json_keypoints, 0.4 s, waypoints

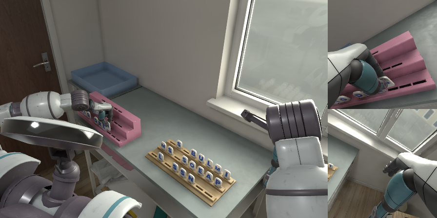R 380 -580 1248, 1 0 -100, 87 -50 1, 119, tips 21 -14 152, 30 130 154, 6 130 155. L 728 280 921, 11 -2 -99, -99 12 -11, 0, tips 21 -48 153, 25 -68 155, 9 -56 79. Camera -183 -473 1738, 77 34 -53, 41 -91 1
{"right": {"points": [378.6, -579.4, 1367.8, 319.3, -544.9, 1247.3, 439.8, -614.1, 1248.3], "thumb": [21.4, -13.6, 151.9], "index": [29.9, 129.6, 153.6], "middle": [5.8, 130.3, 154.5]}, "left": {"points": [714.6, 281.7, 1040.4, 718.2, 280.9, 920.0, 737.9, 278.4, 922.3], "thumb": [21.3, -47.8, 152.8], "index": [24.6, -67.9, 154.8], "middle": [9.0, -56.0, 78.7]}}

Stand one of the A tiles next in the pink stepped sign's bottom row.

{"right": {"points": [378.4, -579.1, 1367.5, 319.1, -544.6, 1247.0, 439.6, -613.8, 1248.0], "thumb": [21.2, -13.5, 151.9], "index": [30.0, 129.5, 153.6], "middle": [5.7, 130.2, 154.5]}, "left": {"points": [713.9, 282.0, 1008.7, 717.6, 281.1, 888.3, 737.4, 278.6, 890.6], "thumb": [21.8, -49.3, 152.3], "index": [25.1, -66.0, 153.8], "middle": [9.0, -56.0, 78.6]}}
